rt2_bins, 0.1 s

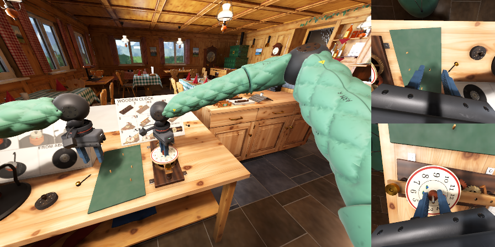R 653 43 91, 0 0 -100, 83 56 0, 22. L 562 304 150, 0 0 -100, 2 100 0, 43. Base. Camera 152 -6 496, 89 -9 -45, -10 -99 0

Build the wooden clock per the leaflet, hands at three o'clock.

0 128 128 128 128 128 128 182 128 128 128 128 128 128 155 128 128 128
